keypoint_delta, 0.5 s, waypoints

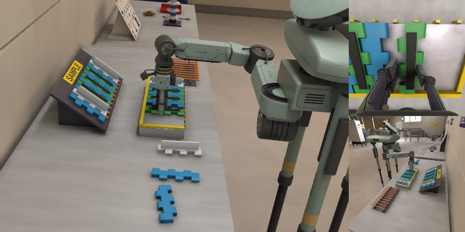R 1 709 1405, 0 100 0, -1 0 -100, 41. Base. Camera 769, 3 47 88, 100 -7 0

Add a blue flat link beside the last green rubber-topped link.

R501465494500499501499499501 B500500500
